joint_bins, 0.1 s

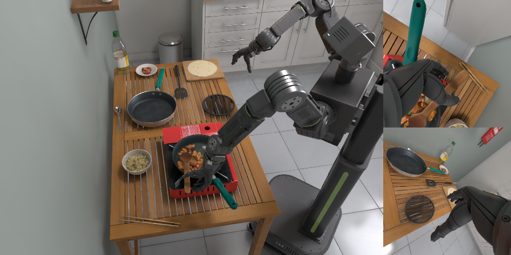R joints 139 18 -119 110 -87 69 -83, 486 -25 301, 0 0 -100, 98 -18 0, 81, tips 13 -10 103, 18 89 104, 3 90 105, -11 90 102, -24 88 86. L joints -13 147 -43 121 -91 16 61, 353 573 171, 69 53 -50, 55 9 83, 56, tips 12 -5 104, 17 -74 105, 4 -74 105, -10 -74 102, -23 -75 92. Torso joints 627. Camera -32 1091 1108, 42 -57 -71, -81 -58 -1

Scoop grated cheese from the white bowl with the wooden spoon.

128 128 128 128 128 128 128 255 128 128 128 128 128 128 128 128 128 128 128 128 128 128 128 133 124 128 130 116 133 138 177 128 128 128 128 128 128 128 128 128 128 128 128 128 128 128 128
